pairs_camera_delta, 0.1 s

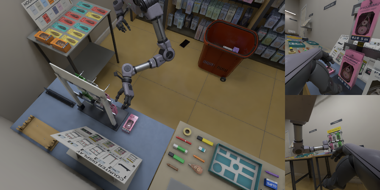R -132 -559 1467, 59 80 9, -45 42 -79, 64, tips 15 7 124, 24 86 125, 5 86 126, -11 40 66, -27 38 60. L -141 54 1076, -50 83 23, -61 -53 59, 66, tips 15 -6 124, 24 -87 125, 5 -87 126, -11 -40 66, -27 -37 60. Base. Camera 1072, -1 -48 -88

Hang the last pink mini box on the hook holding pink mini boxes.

R: position x=+0 y=+0 z=+0 grip=+1 thumb thumb_x=+0 thumb_y=+0 thumb_z=+0 index index_x=+0 index_y=+0 index_z=+0 middle middle_x=+0 middle_y=+0 middle_z=+0 ring ring_x=+0 ring_y=+0 ring_z=+0 little little_x=+0 little_y=+0 little_z=+0 | L: position x=+4 y=+15 z=+1 rotation rx=+2.4 ry=+9.5 rz=+1.6 grip=+1 thumb thumb_x=+0 thumb_y=+1 thumb_z=+0 index index_x=+0 index_y=+0 index_z=+0 middle middle_x=+0 middle_y=+0 middle_z=+0 ring ring_x=+0 ring_y=+0 ring_z=+0 little little_x=+0 little_y=+0 little_z=+0
